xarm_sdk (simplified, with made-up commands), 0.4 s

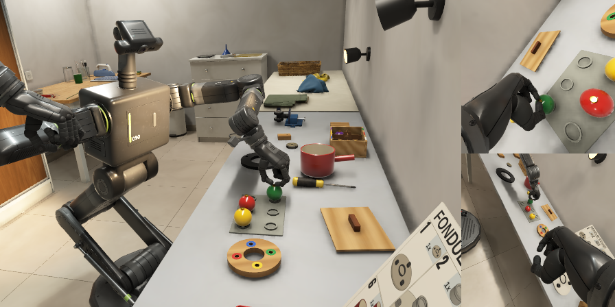R 384 -467 1083, 0 0 -100, 57 82 0, 1, tips 18 34 107, 19 59 108, 7 43 74, -10 40 66, -22 39 60. L 612 41 836, -1 5 -100, -100 -6 0, 0, tips 18 -34 106, 19 -55 108, 6 -43 69, -10 -40 62, -21 -39 56. Base. Camera 1051 -826 1316, -53 77 -35, 83 55 -5
right.set_servo_cartesian([384.2, -467.3, 1083.1, -179.9, -0.1, 145.2])
right.set_gripper_position(12)
right.move_thumb(18.0, 34.5, 106.7)
right.move_index(18.7, 58.7, 108.1)
right.move_middle(6.6, 43.1, 73.8)
right.move_ring(-10.1, 39.7, 65.8)
right.move_little(-21.6, 38.9, 59.5)
left.set_servo_cartesian([612.0, 40.7, 835.6, 179.7, 3.1, -86.5])
left.set_gripper_position(0)
left.move_thumb(17.8, -34.5, 106.0)
left.move_index(18.7, -54.7, 107.8)
left.move_middle(6.5, -43.4, 69.3)
left.move_ring(-9.8, -40.0, 61.7)
left.move_little(-21.3, -39.4, 55.9)
base.move(0.0, 0.0, 0.0)

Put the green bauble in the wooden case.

right.set_servo_cartesian([383.8, -467.3, 1083.1, -180.0, -0.1, 145.2])
right.set_gripper_position(13)
right.move_thumb(17.9, 34.6, 106.7)
right.move_index(18.7, 58.1, 108.1)
right.move_middle(5.8, 43.1, 73.3)
right.move_ring(-10.1, 39.8, 65.8)
right.move_little(-21.5, 38.9, 59.6)
left.set_servo_cartesian([611.7, 40.0, 877.0, 179.7, 3.0, -86.5])
left.move_thumb(17.7, -37.5, 105.2)
left.move_index(19.3, -51.4, 106.1)
left.move_middle(6.5, -44.4, 65.9)
left.move_ring(-9.7, -41.4, 58.6)
left.move_little(-20.7, -40.6, 53.2)
